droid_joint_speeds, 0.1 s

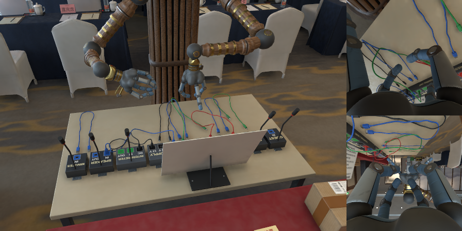R joints 90 46 -91 109 106 -83 -117, 530 -246 225, 1 88 -48, -70 34 62, 38, tips 0 -29 179, 29 0 179, 0 28 179, -28 0 179. L joints 29 67 -102 116 64 -90 4, 502 -8 124, 0 0 -100, -9 100 0, 23, tips 0 21 163, 144 0 160, 0 -21 163, -140 0 163. Torso joints 385. Base. Camera 1771 -372 965, -79 16 -60, 19 98 0

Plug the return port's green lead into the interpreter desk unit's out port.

[0.00, 0.00, 0.00, -0.01, 0.00, 0.00, -0.01, 0.81, 0.000, 0.000, 0.000, 0.000, 0.000, 0.000, 0.000, 0.000, 0.000, 0.000, 0.000, 0.000, -0.25, -0.14, 0.16, -0.54, -0.05, 0.05, 0.22, 0.90, 0.000, -0.026, -0.016, -0.017, 0.000, 0.011, -0.001, 0.037, -0.027, 0.008, 0.000, 0.013, 0.001, 0.000, 0.000, 0.00]
